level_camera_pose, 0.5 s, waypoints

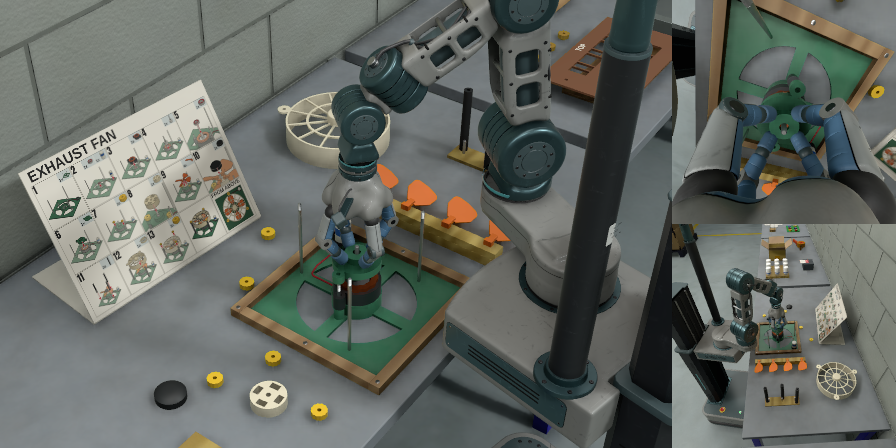R 30 1107 1314, 0 100 0, -46 0 89, 34, tips 0 -26 156, 27 0 157, 0 27 156, -27 0 157. Base. Camera 2024, 0 63 78, 100 0 0
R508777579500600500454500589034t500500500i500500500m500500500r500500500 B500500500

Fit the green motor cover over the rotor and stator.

R508780579500600500454500589020t500512495i477500489m500477488r522500489
